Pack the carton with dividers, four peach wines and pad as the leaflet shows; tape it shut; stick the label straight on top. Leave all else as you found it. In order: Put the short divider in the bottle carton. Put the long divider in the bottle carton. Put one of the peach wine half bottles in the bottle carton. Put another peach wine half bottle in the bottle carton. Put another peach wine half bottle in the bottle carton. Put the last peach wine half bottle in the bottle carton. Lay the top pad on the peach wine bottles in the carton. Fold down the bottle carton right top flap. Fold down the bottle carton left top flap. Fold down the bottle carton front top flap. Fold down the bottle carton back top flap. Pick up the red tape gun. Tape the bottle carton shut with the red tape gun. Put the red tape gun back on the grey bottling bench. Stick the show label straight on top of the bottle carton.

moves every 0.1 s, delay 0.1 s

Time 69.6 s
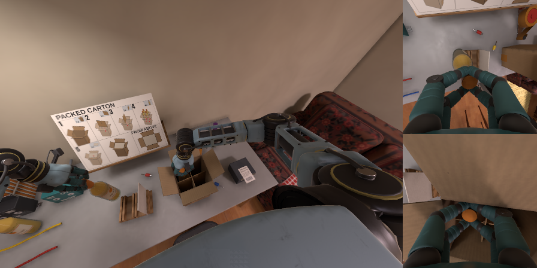C551 R478649309484599493589517542007t519488630i519511630m481511630r481489630e562582314 L392620287524596515595474518000t519502629i519492629m481494630r481504630e386587205 E477552

R502492500i500509502m500509502 L522435498515509490500
R502482499t500498500i500506501r500497501 L525435499514509491500e491483496
R502470499i500501500m500504501 L532438502512508491500e492486505
R503460499m500501500 L537442506510507492500m500536472e494490514
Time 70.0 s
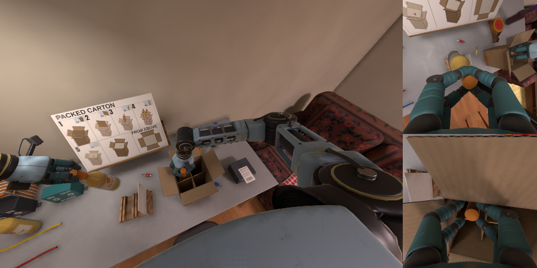C551 R478644309484598493589517542020t519483631i519519632m481519632r481483631e563580315 L401599287535590527593463503000t519502629i519492629m481494630r481504630e383582203 E477552

R509451501m500498500 L544449510508507493500e497495525
R516445503 L550454513505506495500e496492532
R530446505 L556462516502505497500e498491540
R542451507 L559468518500504498500e502492548
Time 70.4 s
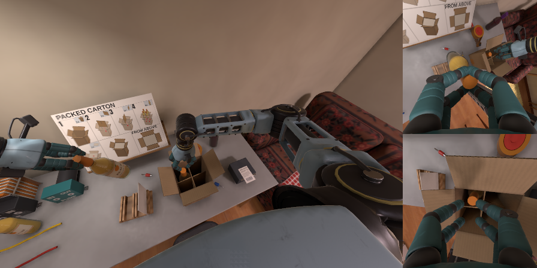C551 R482627310484598493589517542019t519483631i519518631m481518632r481483631e568573316 L417584292542586530590457494000t519502629i519492629m481494630r481504630e382579213 E477552

R549454507 L562474519498504499500e505489552
R551454507 L563478520496503500500e509486556
R548451506 L564481521495502501500e512480557
R545448504 L563483522495501501500e519479559
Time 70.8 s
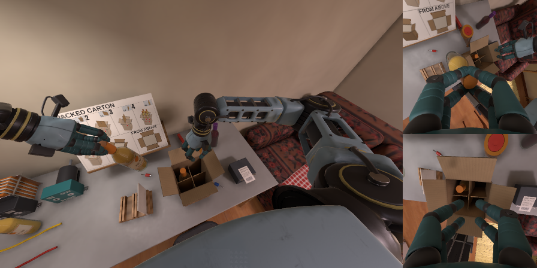C552 R498611313483598493589518542019t519483631i519518631m481517632r481483631e583564313 L437576299543587524590458493000t519502629i519492629m481494630r481504630e384574232 E477552

R541446503 L563483522495502501500e522476556
R539444502 L562483522495502501500e527473554
R538443502 L563484521495502502500e533474552
R537442501 L564486520495501503500e539473550
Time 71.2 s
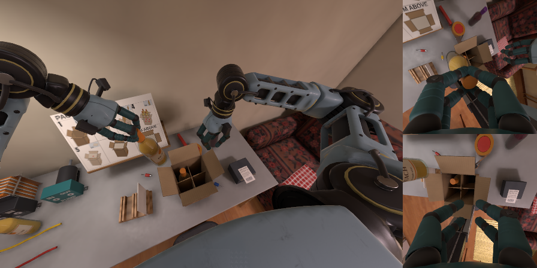C552 R512592314484598493589518542019t519483631i519518631m481517632r481483631e595555307 L458572306541590516591459493000t519502629i519492629m481494630r481504630e393565251 E477552

R536442500 L565488518494501504500e543469546
R534442500 L565492516494501506500e546465541
R530445499 L562499511493501510500e552468537
R527450499 L558509506493501513500e552470531
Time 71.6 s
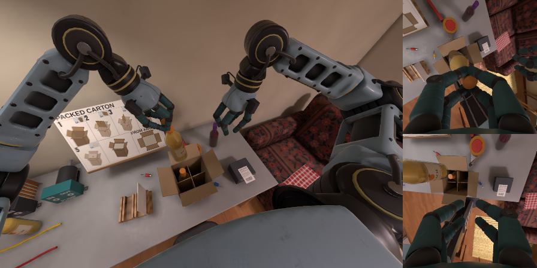C552 R523572315484598493589518542019t519483631i519518631m481517632r481483631e600549302 L480570312534594507594466495000t519502629i519492629m481494630r481504630e409555266 E477552

R520461498e502490497 L548525499494499515500e546479522
R514472498e500494500 L536538495495497514500e537489514
R507484498 L520548494497494510500
L508547496499492505500
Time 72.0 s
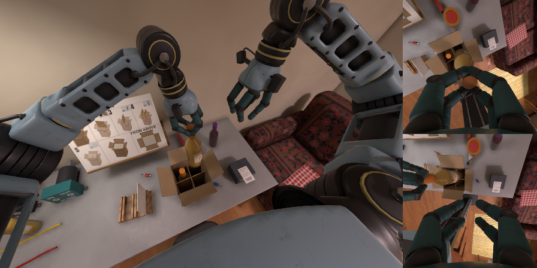C552 R529561315484598493589518542019t519483631i519518631m481517632r481483631e600546301 L494581312518598500598482499000t519502629i519492629m481494630r481504630e422550272 E477552

L500539498500493501500
L498527498501495500500
L499514498
L500506497
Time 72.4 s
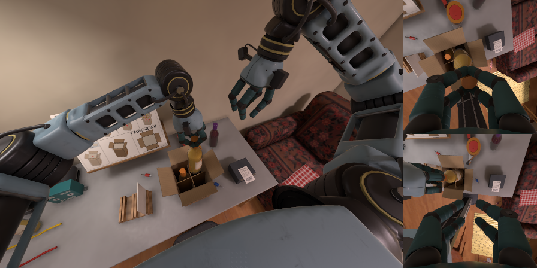C552 R529561315484598493589517542019t519483631i519518631m481517632r481483631e601546301 L495593312517599501598483506000t519502629i519492629m481494630r481504630e422555271 E477552

L500500498500499500500
hold
hold
hold
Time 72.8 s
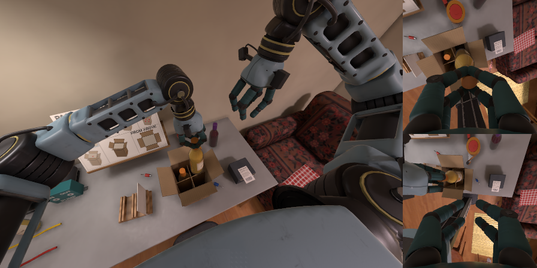C552 R529561315484598493589518542019t519483631i519518631m481517632r481483631e600546301 L495594312517599501598483507000t519502629i519492629m481494630r481504630e421556272 E477552

hold
R499499497
R499499496 L499497497
R498499496 L498497496
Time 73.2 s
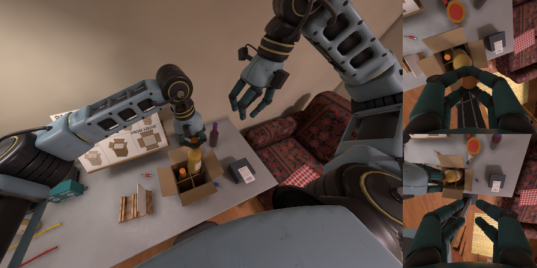C552 R529561315484598493589517542019t519483631i519518631m481517632r481483631e601546301 L495594312517599501598483507000t519502629i519492629m481494630r481504630e421556271 E477552

R497499496
hold
hold
hold
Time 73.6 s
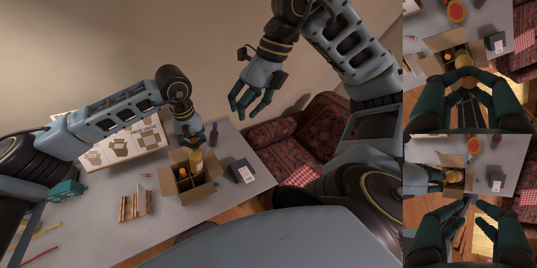C552 R529561314484598493589517542019t519483631i519518631m481517632r481483631e600546302 L494594312517599501598483507000t519502629i519492629m481494630r481504630e421556271 E477552

L499497498
hold
L500498500500499500500
L500500504500498500500
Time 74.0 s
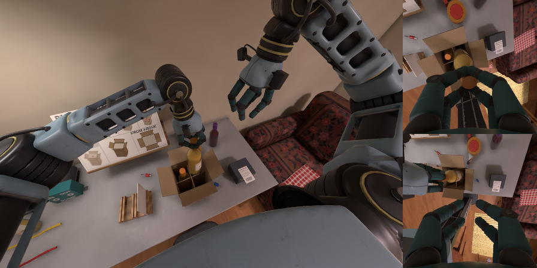C552 R529561314484598493589517542019t519483631i519518631m481517632r481483631e600546301 L494594312517599501598483507000t519502629i519492629m481494630r481504630e421556271 E477552

L500502508500497500500
L500503510501496500500
L500506509501496500500
L500509506
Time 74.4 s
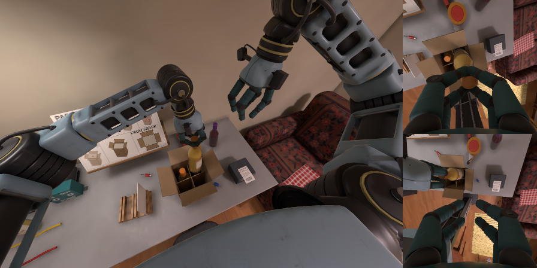C552 R529561314484598493589517542019t519483631i519518631m481517632r481483631e600546301 L494596316517599502598483511000t519502629i519492629m481494630r481504630e422556272 E477552

L500514502
L500517499500499500500
L499523498500498500500
L498529497500497500500
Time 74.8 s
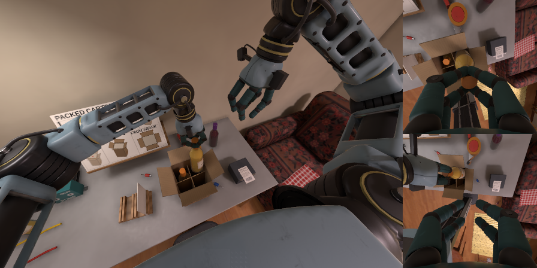C552 R529561314484598493589517542019t519483631i519518631m481517632r481483631e600546301 L495603317517599502598483513000t519502629i519492629m481494630r481504630e423559272 E477552

L497538497501496500500
L497544497501495500500
L497549497501495500500
L498551497500496500500
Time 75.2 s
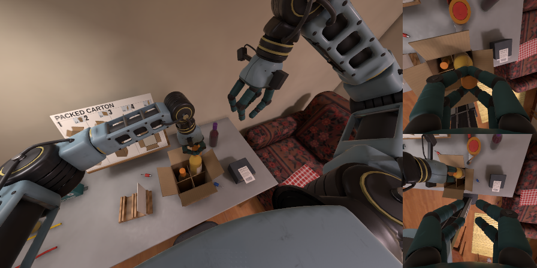C552 R529561314484598493589517542019t519483631i519518631m481517632r481483631e600546302 L494618316517599503597483518000t519502629i519492629m481494630r481504630e422566270 E477552

L499553497500497500500
L499554497501497500500
L499549498
L499541498501498500500
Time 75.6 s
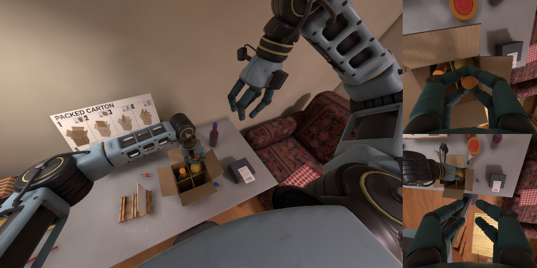C552 R529561314484598493589517542019t519483631i519518631m481517632r481483631e600546301 L494637316516599503596483521000t519502629i519492629m481494630r481504630e424574268 E477552

L499530498
L499523498
L499517498
L499514498
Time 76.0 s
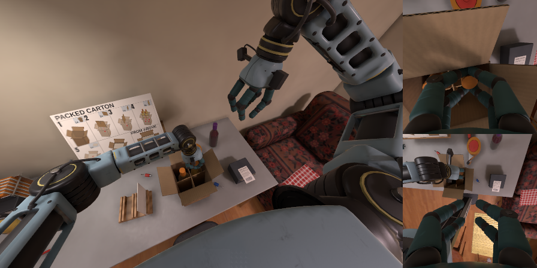C552 R529561314484598493589517542019t519483631i519518631m481517632r481483631e600546302 L494648316516599504596483522000t519502629i519492629m481494630r481504630e426578267 E477552

L499508499
hold
hold
hold
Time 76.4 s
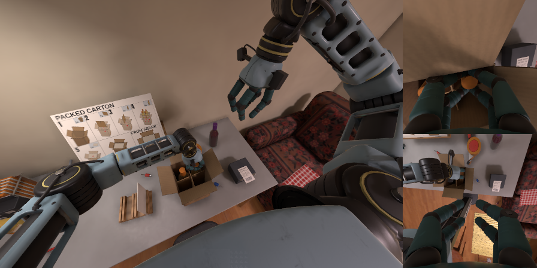C551 R529561314484598493589517542019t519483631i519518631m481517632r481483631e600546302 L494650316516599504596483522000t519502629i519492629m481494630r481504630e426579267 E477552

hold
R496503505 L499502499500500499500t499480486i500531478m500535473r500467474
R491506511 Lt499490493i500521488m500523485r500479485
R484511521500501500500 Lt500506500i500503499m500502497r500500497
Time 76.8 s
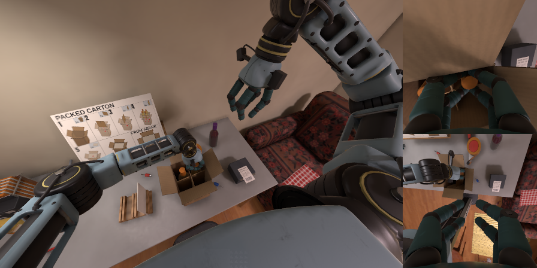C551 R528562316484598492589517542019t519483631i519518631m481517632r481483631e599547303 L494650317517598505596483522000t519502629i519492629m481494630r481504630e426579267 E477552

R478516530501502501500 Lt500514502i500492502m500490500r500512501
R473522538501503501500 Lt500513503i500489503m500489501r500512502
R469525542502504501500 L499500500i500487503m500489502r500510502
R466529542502504501500 L500493499t499506501i500489503m500491502
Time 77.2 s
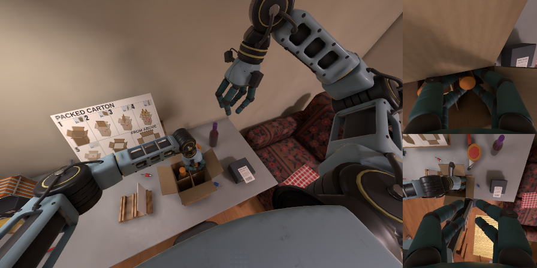C551 R520568328484598493590518539019t519483631i519518631m481517632r481483631e592549309 L494650317517598505596482523010t519513630i519487630m481487630r481515631e426579267 E477552

R464531541502505501500 L500484499i500490503m500492502
R463534537502505501500 L500471499t499505501i500491502
R461535532502505501500 L499459498t500504501i500495501
R459539523502506501500 L491452493500501500500t501500500i500498500m500501500
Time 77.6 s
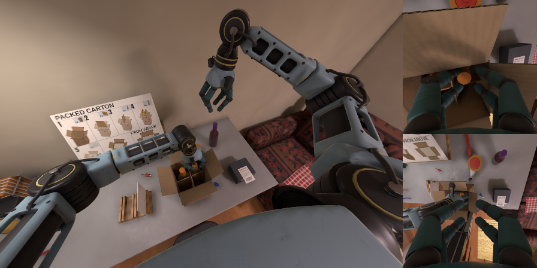C552 R507580342483598494592518534019t519483631i519518631m481517632r481483631e581553315 L494642316517598505596482522025t518519631i519477632m481479632r481517631e424576267 E477552

R457541515502507501500 L481450487500502500500i500501500m500503499e475484497
R457544503502508500500 L466459479500503500500t500498500i500504499e463487489
R457544492502508500500 L454471471499505500500i500505499m500503499
R460543478501508500500 L446481466499505501500i500505499
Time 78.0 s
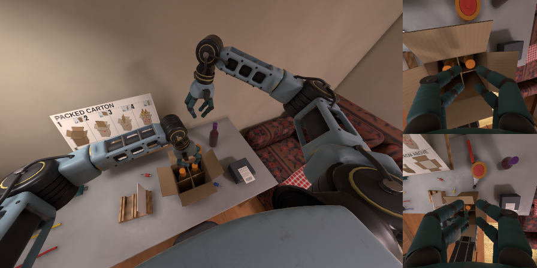C552 R493595345483598496595518527019t519483631i519518631m481517632r481483631e571559318 L485627311518598505596482519021t519517631i519480632m481482631r481517631e412571264 E477552

R465540469500508500500 L443487464499506501500m500501500
R471535463500507500500 L443491463499506501500
R478529463500506500500 L443495463499506500500
R484521469500504500500 L443499463499506500500
